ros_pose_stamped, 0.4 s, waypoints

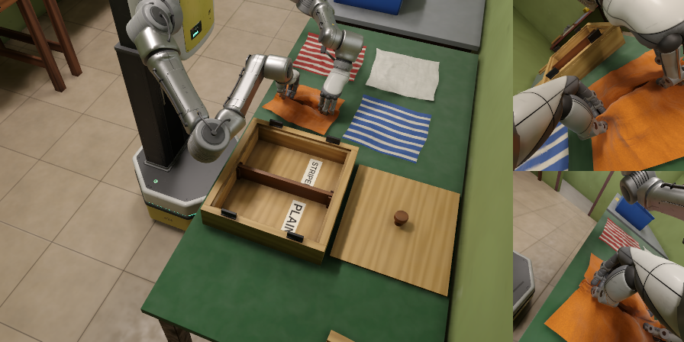R 446 -1 16, 0 2 -100, 6 100 2, 0, tips 18 44 132, 25 59 134, 7 60 134, -11 57 131. L 605 -12 17, 0 -1 -100, 6 100 -1, 13, tips 16 -32 134, 25 -62 136, 7 -62 136, -11 -58 132. Base. Camera 797 -1169 1064, -23 59 -77, 93 38 1
right_pose: {position: {x: 0.4465, y: -0.0012, z: 0.0162}, orientation: {x: 0.032, y: 0.999, z: 0.009, w: 0.000}}
right_gripper: {position: 0.0000}
right_thumb: {thumb_x: 0.0176, thumb_y: 0.0436, thumb_z: 0.1320}
right_index: {index_x: 0.0248, index_y: 0.0589, index_z: 0.1340}
right_middle: {middle_x: 0.0066, middle_y: 0.0600, middle_z: 0.1343}
right_ring: {ring_x: -0.0111, ring_y: 0.0568, ring_z: 0.1315}
left_pose: {position: {x: 0.6047, y: -0.0117, z: 0.0165}, orientation: {x: -0.031, y: -0.999, z: 0.007, w: 0.002}}
left_gripper: {position: 0.0133}
left_thumb: {thumb_x: 0.0156, thumb_y: -0.0325, thumb_z: 0.1340}
left_index: {index_x: 0.0251, index_y: -0.0623, index_z: 0.1360}
left_middle: {middle_x: 0.0065, middle_y: -0.0615, middle_z: 0.1355}
left_ring: {ring_x: -0.0111, ring_y: -0.0585, ring_z: 0.1319}
base: {forward: 0.0000, left: 0.0000, turn_left: 0.000}

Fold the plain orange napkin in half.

right_pose: {position: {x: 0.4465, y: -0.0010, z: 0.0160}, orientation: {x: 0.032, y: 0.999, z: 0.009, w: 0.000}}
right_gripper: {position: 0.0003}
right_thumb: {thumb_x: 0.0176, thumb_y: 0.0472, thumb_z: 0.1315}
right_index: {index_x: 0.0245, index_y: 0.0563, index_z: 0.1332}
right_middle: {middle_x: 0.0066, middle_y: 0.0584, middle_z: 0.1344}
right_ring: {ring_x: -0.0111, ring_y: 0.0556, ring_z: 0.1314}
left_pose: {position: {x: 0.6047, y: -0.0112, z: 0.0159}, orientation: {x: -0.031, y: -0.999, z: 0.007, w: 0.002}}
left_gripper: {position: 0.0000}
left_thumb: {thumb_x: 0.0168, thumb_y: -0.0415, thumb_z: 0.1349}
left_index: {index_x: 0.0252, index_y: -0.0511, index_z: 0.1351}
left_middle: {middle_x: 0.0066, middle_y: -0.0524, middle_z: 0.1357}
left_ring: {ring_x: -0.0111, ring_y: -0.0515, ring_z: 0.1309}
base: {forward: -0.0001, left: 0.0001, turn_left: 0.000}
